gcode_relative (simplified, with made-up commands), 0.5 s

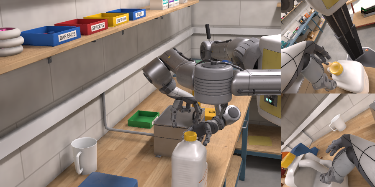R 247 -334 184, 68 68 -29, 67 -73 -14, 64, tips 12 10 134, 26 91 136, 7 91 136, -11 44 71. L 340 -255 317, 0 0 -100, 100 -9 0, 67, tips 12 -10 134, 26 -93 136, 7 -93 135, -11 -43 71. Camera 1003 866 853, -38 -87 -31, -91 41 -3

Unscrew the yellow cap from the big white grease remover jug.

T1 G91 G1 X0.0 Y0.7 Z0.2 A0.0 B0.0 C0.0 S64.2
T2 G91 G1 X-9.7 Y1.5 Z-13.1 A0.2 B0.1 C-0.1 S66.2
